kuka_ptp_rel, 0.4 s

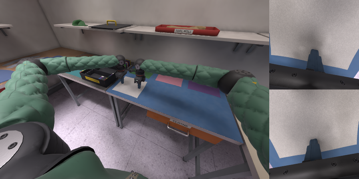R joints 88 4 -95 88 88 -85 -5, 708 249 773, 0 0 -100, 100 -2 0, 0. L joints 87 67 -93 110 86 -84 -48, 710 419 773, 0 0 -100, -100 2 0, 0. Torso joints 503. Base. Camera 138 40 1270, 69 31 -66, 41 -91 0

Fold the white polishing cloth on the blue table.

R: PTP_REL {A1 0.30, A2 0.30, A3 0.40, A4 0.62, A5 -0.05, A6 -0.07, A7 0.34}
R: GRIP(38.0)
L: PTP_REL {A1 0.33, A2 0.05, A3 0.40, A4 0.19, A5 0.37, A6 -0.61, A7 0.08}
L: GRIP(41.1)
